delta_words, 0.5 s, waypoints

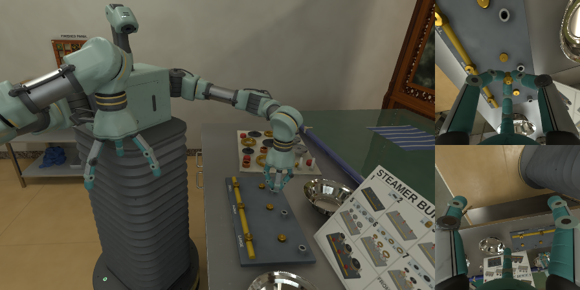R -214 326 516, 0 100 1, 61 0 79, 142, tips 0 -82 147, 71 41 147, -71 41 147. L 212 518 718, 0 100 0, 96 0 29, 11, tips 0 15 146, 11 -7 145, -11 -7 145. Base. Camera 641, 1 45 89, 100 -2 0

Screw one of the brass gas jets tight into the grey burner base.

R left 2 up 1 away 2 tipaway 0 L left 2 up 2 away 2 tipaway 0 close 11t500485492i486511491m515510491 B563431414
